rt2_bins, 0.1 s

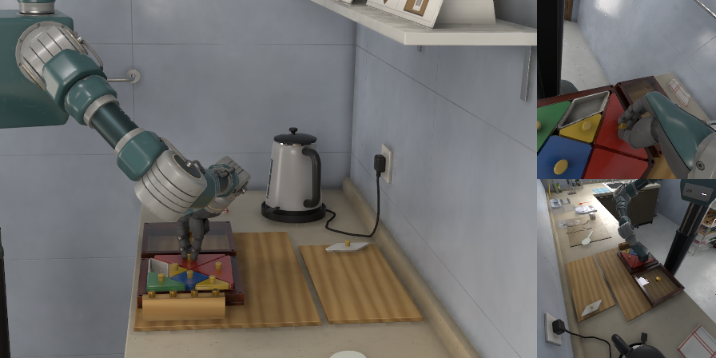R 348 -63 65, -4 0 -100, -33 94 1, 4, tips 15 35 125, 24 55 127, 6 54 125, -10 43 56, -22 41 51. Base. Camera -150 -1790 744, 35 90 -27, 93 -36 2

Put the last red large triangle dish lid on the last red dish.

0 128 128 128 128 128 128 245 128 128 128 128 130 128 128 130 128 128 128 128 128 128 128 128 128 128
